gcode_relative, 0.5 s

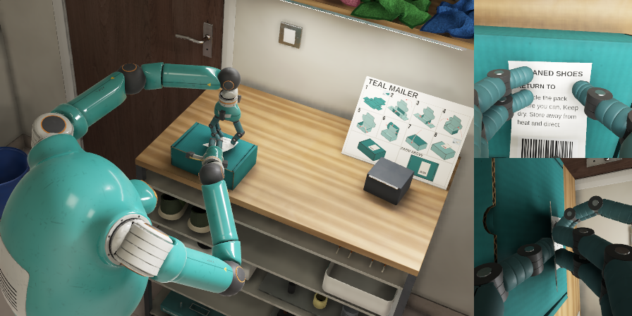R 516 134 992, 59 72 -35, 35 16 92, 0, tips 0 -6 145, 12 6 146, -12 7 146. L 594 167 980, 3 1 -100, 38 -92 0, 34, tips 0 26 145, 12 -25 146, -12 -25 147. Base. Camera -452 -1083 2261, 51 58 -64, 78 -62 6

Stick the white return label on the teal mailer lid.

T1 M100 (index) 0.0 -0.5 -0.9
T2 G91 G1 X-0.1 Y0.1 Z-6.0 A0.0 B0.0 C0.0 S34.4
